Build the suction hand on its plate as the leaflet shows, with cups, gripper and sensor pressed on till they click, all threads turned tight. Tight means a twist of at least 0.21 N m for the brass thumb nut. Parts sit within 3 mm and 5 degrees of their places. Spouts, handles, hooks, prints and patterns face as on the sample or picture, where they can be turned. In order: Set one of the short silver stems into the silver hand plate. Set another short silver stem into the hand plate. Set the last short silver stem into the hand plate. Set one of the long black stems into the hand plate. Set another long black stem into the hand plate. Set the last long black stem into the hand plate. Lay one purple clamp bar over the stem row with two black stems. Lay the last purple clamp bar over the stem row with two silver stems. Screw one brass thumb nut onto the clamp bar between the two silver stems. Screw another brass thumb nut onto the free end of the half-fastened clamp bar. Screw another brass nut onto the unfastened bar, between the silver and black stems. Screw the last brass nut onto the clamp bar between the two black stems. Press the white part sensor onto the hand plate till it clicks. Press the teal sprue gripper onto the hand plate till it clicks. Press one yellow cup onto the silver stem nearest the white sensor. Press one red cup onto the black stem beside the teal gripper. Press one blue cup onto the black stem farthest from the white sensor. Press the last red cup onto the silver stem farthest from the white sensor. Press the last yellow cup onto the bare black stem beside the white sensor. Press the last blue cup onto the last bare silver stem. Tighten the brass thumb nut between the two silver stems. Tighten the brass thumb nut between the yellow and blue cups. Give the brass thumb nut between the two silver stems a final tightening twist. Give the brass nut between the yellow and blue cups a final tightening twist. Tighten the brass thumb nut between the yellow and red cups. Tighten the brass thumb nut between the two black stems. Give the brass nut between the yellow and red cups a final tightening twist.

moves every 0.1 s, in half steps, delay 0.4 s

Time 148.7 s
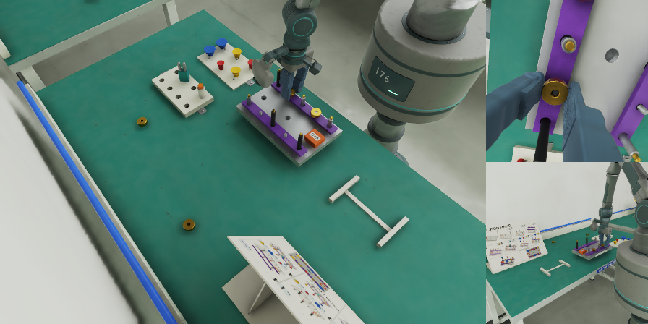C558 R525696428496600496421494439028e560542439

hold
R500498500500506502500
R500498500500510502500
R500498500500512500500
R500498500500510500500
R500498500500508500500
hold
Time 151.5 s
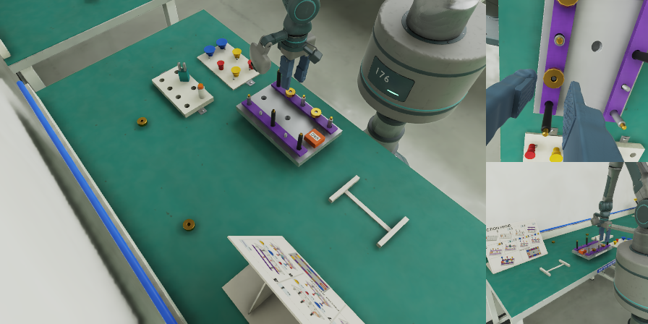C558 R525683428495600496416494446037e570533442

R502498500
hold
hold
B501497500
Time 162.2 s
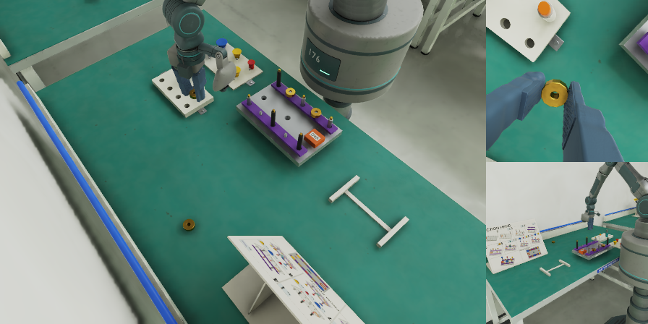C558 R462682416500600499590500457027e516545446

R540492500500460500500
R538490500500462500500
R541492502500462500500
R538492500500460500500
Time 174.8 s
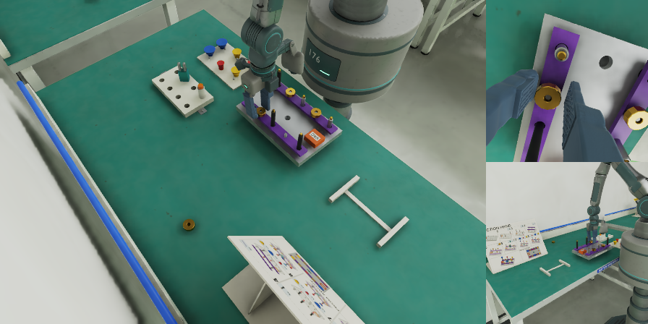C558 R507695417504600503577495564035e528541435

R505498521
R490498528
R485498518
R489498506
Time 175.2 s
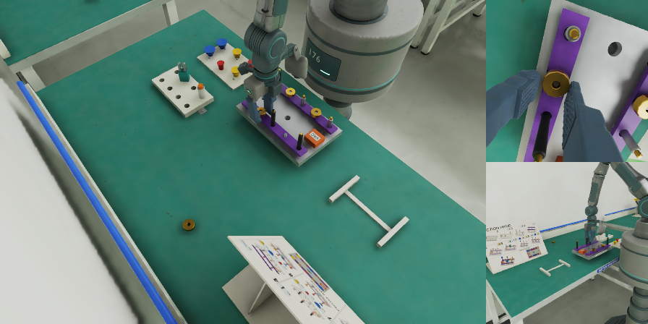C558 R511695412504600504577494563034e531541432

R494498501
R498498500500500500489
R498498500
hold
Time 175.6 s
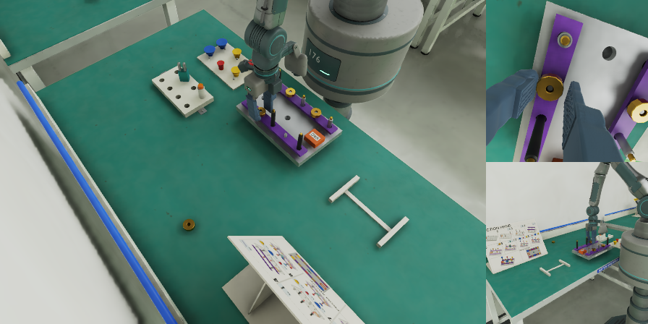C558 R509695414504600503577495564035e530541434

hold
R503498504500502500500
R505498503500506500500
R505498503500510500500
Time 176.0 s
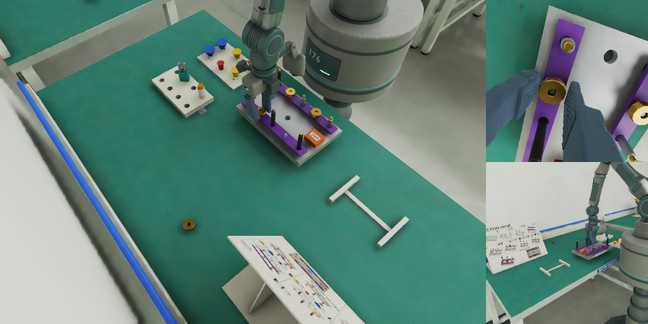C558 R508695414504600503577495564030e529541434

R505498503500508500490
hold
hold
hold
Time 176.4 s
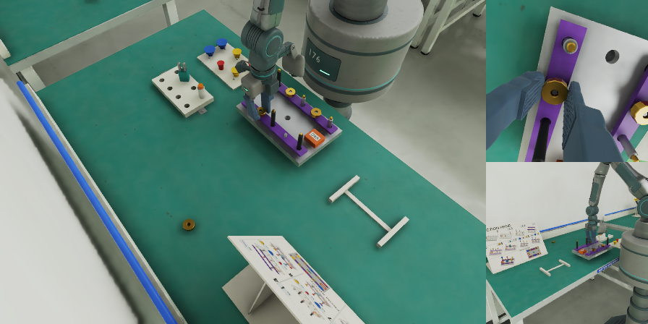C558 R508695414505600503578494562029e529541434

hold
hold
R505498503500512500500
R506498501500522500500
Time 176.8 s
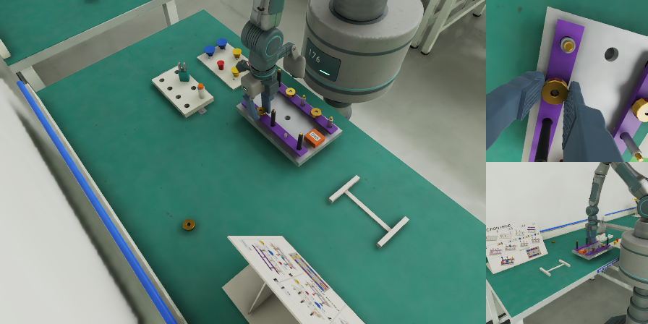C558 R508695414505600503580494560028e529541434

R506498501500528500500
R506498501500530500500
R506498499500530500500
R506498499500530500500
R506498499500528500500
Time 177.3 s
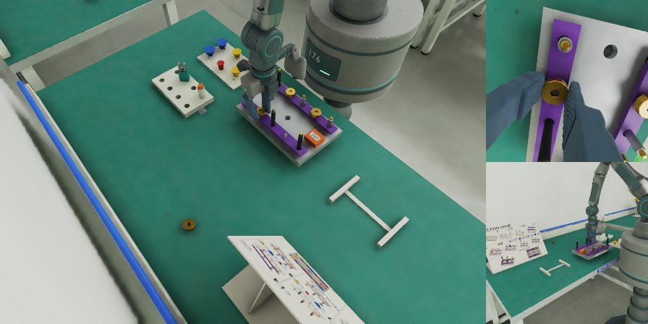C558 R508695413505600503584494554028e529541434

R506498499500528500500
R506498499500528500500
R504498499500530500500
R504498499498530498500
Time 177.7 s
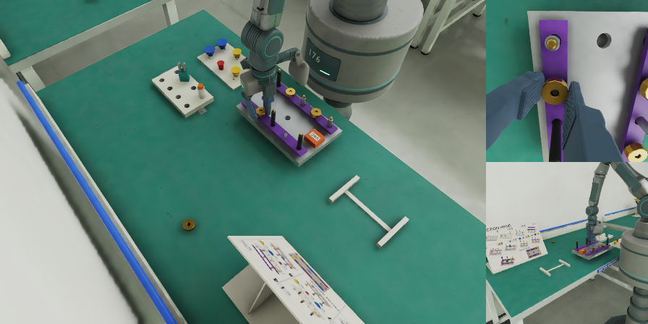C558 R509695413505600502593494536028e529541434

R506498499498530498500
R506498499500530500500
R506498499502530500500
R506498501500524500500
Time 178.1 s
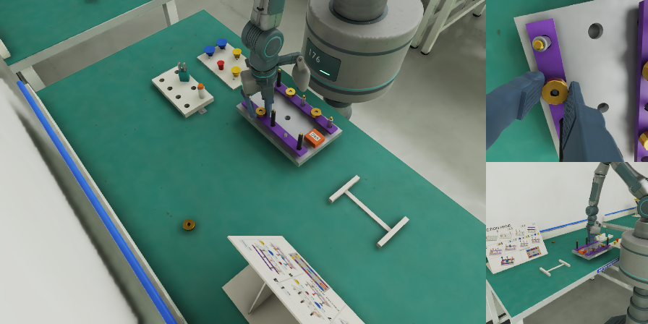C558 R509695412505600501598495517028e529541433

R502498502500500500500
hold
hold
hold
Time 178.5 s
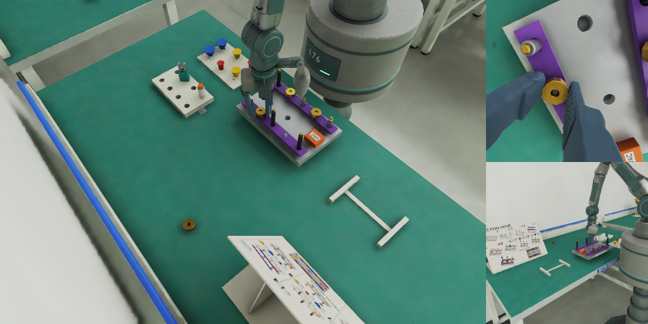C558 R509695411505600500600495498027e529541434

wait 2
R502498502500504500500
R502498500500508500500
R502498500500514500500
R502498500500516500500
hold
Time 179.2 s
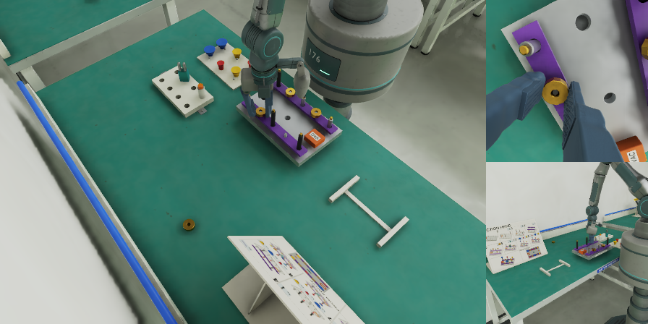C558 R509695411505600500600495497027e529541434

hold
hold
R502498502500504500510
R504498501500504500509
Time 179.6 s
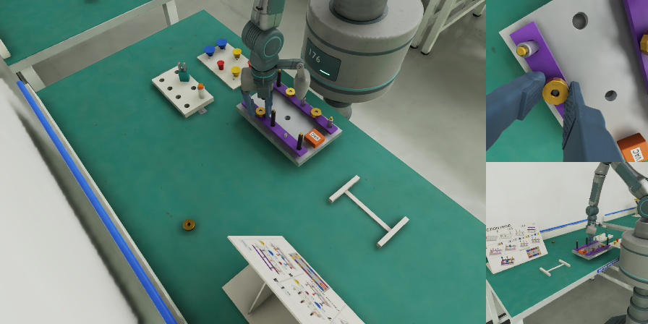C558 R509695411505600499599495491027e529541433

hold
hold
hold
R502498502
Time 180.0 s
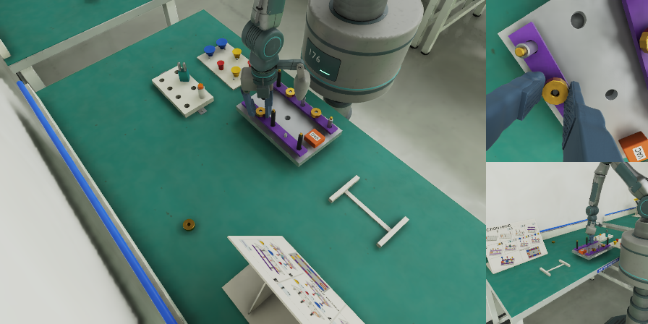C558 R509696411505600499599495490033e529541433

hold
hold
R502496500
hold
hold
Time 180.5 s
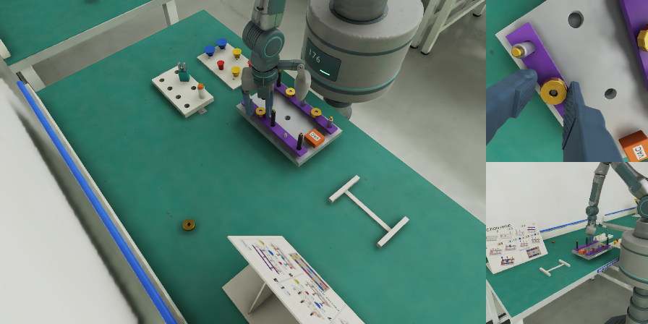C558 R509696411505600499599495489036e529541433

R500488502
R500476502
R500464500500504500500
R497460496500510498500
R492466489500518498500
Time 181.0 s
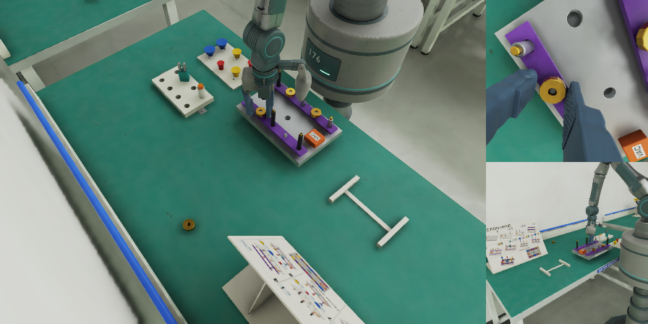C558 R509695411505600499599495489036e530541433

R487476482500526498500
R486484476500534498500
R484488472500540498500
R484490472498540498500
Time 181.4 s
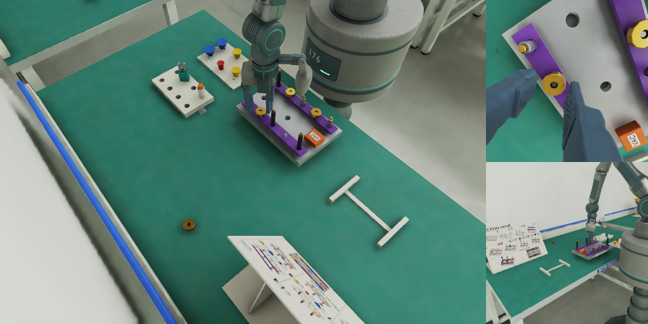C558 R509690410505600499599494486036e533537436

R480492471498540498500
R479494469498540498500
R477496465500542498500
R476498461498540500500
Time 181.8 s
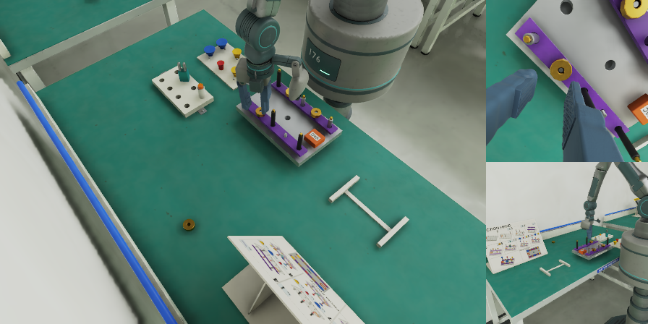C558 R506686406507600498593493464036e533537437

R474498459498540500500
R474498459498540498500
R472498458498540498500
R469500456498540498500
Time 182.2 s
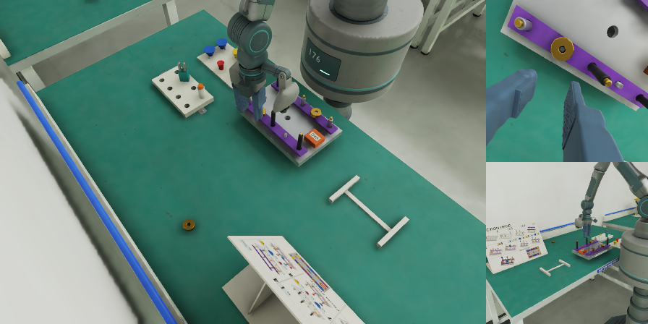C558 R502685399507600495579492439036e532538435

R469502454496540501500
R469504452496540501500
R468502450496540501500
R466504450498540500500
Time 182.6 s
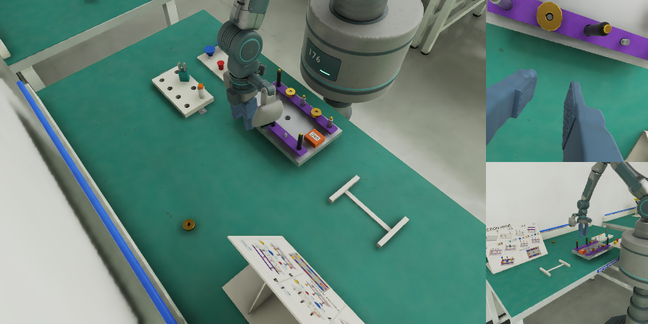C558 R496685391506600493559491420036e530542432

R466504450498540500500
R466506448496540501500
R466506448496540501500
R466506450496540501500
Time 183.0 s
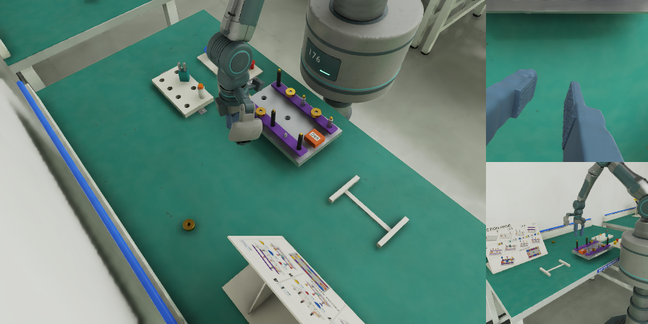C558 R489686381504599490534489406036e528546428

R466506450496540501500
R464506449496542501500
R464506449496542501500
R467508452496540501500
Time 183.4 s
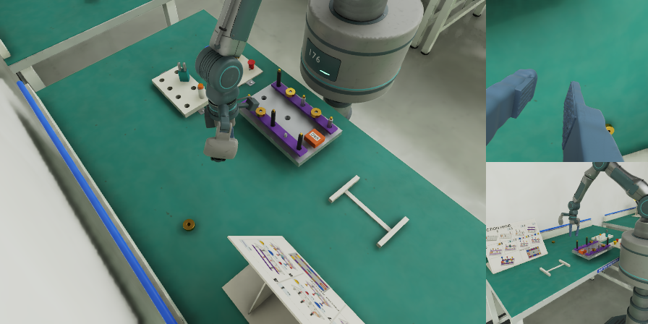C558 R482688370501599488506488401036e525552424

R467508452496540503500
R467508454498540502500
R469508454498540502500
R469508456496540503500
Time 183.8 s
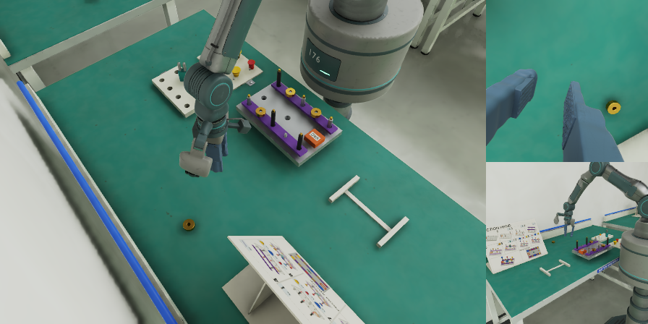C558 R475690360497599487477487404036e523559419

R470508458496540503500
R470508460496542503500
R472508462498540502500
R475508465498540502500
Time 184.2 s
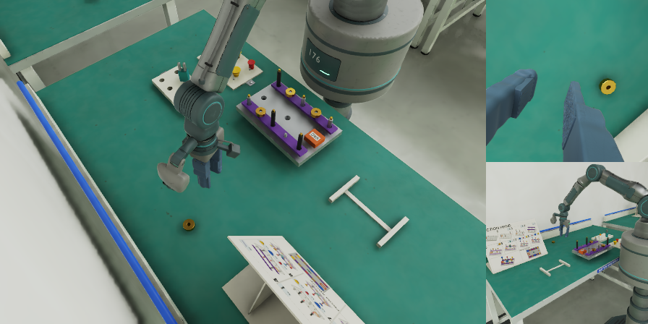C558 R468692350493599488451486414036e521568414

R477506467498540502500
R478506471496540503500
R480506471496540503500
R480508475498540502500
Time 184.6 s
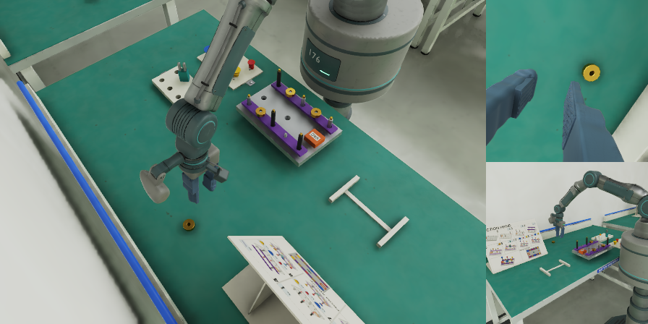C558 R461694341488599489429484431036e520577409

R482508476498540502500
R483506480498536502500
R487504484498530502500
R493504491500520502500
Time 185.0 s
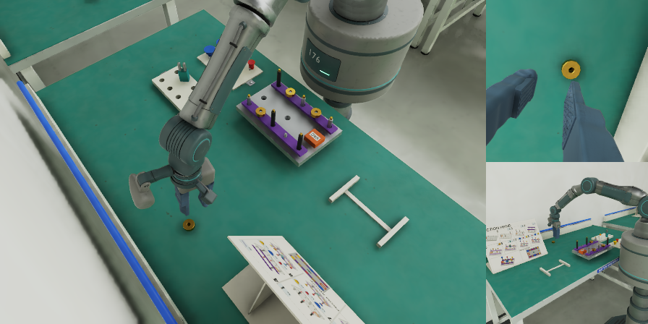C558 R457696335484598492413482454036e520587405

R495504497500512502500
R498500500498506502500
hold
hold
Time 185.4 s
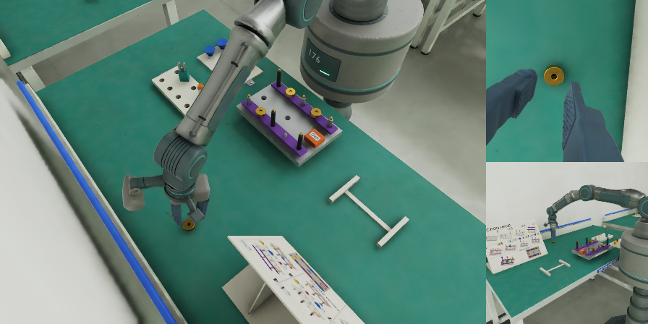C558 R453698330482598496404481478036e519598402

R501496504500500500500
hold
hold
hold
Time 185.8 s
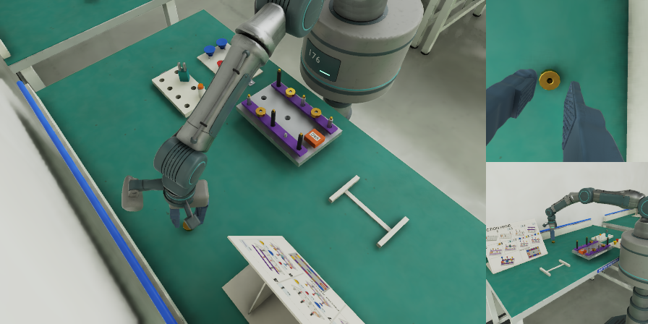C558 R452699329480598497403480483036e520601402

hold
hold
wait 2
R501506508
R499518508
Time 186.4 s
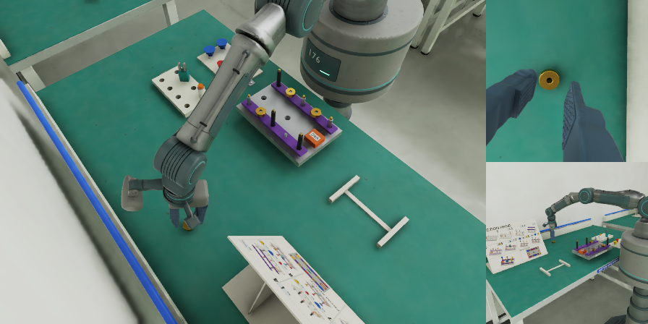C558 R452699329480598497403480483036e520602402

R499530510500502500500
R501534508
R503532508
R503524506
R505516503
R505514503
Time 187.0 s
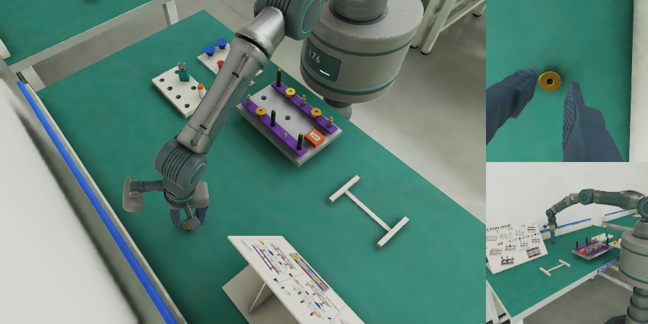C558 R452703329480598497403480484036e519604402

R503508504
hold
hold
R503496504498500500464
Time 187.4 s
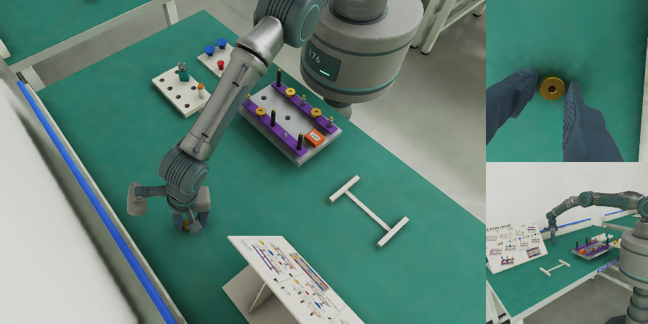C558 R452709330480598497403480484036e519608401

hold
hold
hold
hold
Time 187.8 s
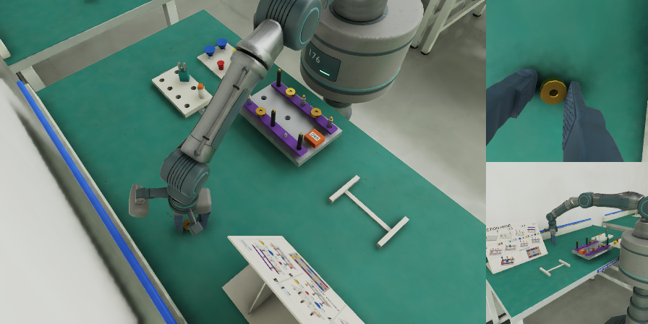C558 R452710330480598497403480484036e519609401

hold
R501484506
R503472506500496500500
R505464507500488500500
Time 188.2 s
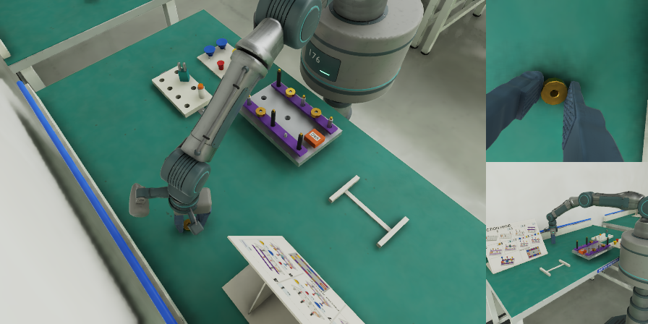C558 R452710330480598497403480484029e519608401

R510466511500480500500
R512468512500472500500
R514470516500466498500
R516474516500462498500
R516476516500460500500
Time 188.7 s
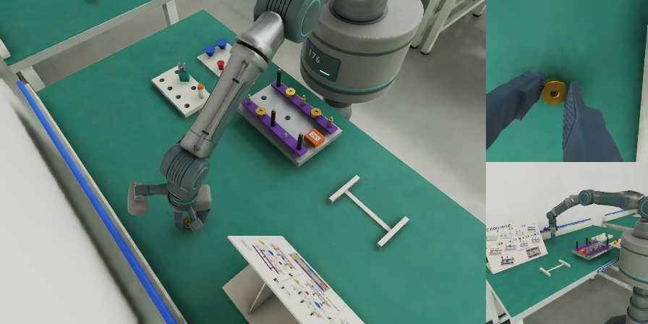C558 R453706330480598496404480481029e519603402

R516480516500460500500
R517482518500460500500
R517482518500460500500
R519480517500460500500
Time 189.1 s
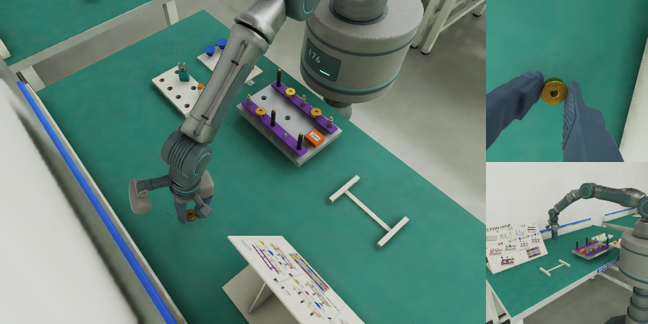C558 R455701332482598492411480460029e519592404

R519482517500460500500
R519482519500458498500
R521484519500458500500
R521482521500460500500
